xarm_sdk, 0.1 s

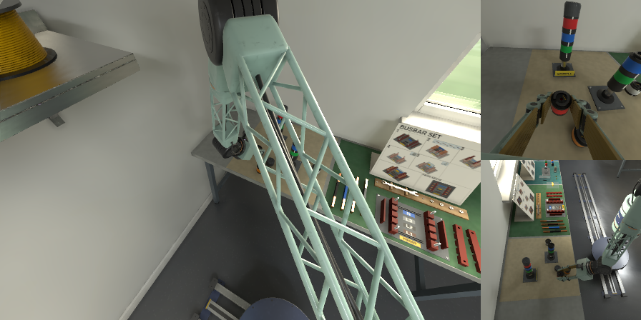R 735 516 93, 72 -14 -68, -19 -98 0, 48. Camera 47 247 873, 56 31 -77, 48 -87 0
arm.set_servo_cartesian([734.9, 516.5, 92.9, -179.6, -47.1, -11.5])
arm.set_gripper_position(230)

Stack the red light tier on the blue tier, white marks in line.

arm.set_servo_cartesian([741.8, 491.7, 125.9, -179.6, -47.1, -3.5])
arm.set_gripper_position(184)
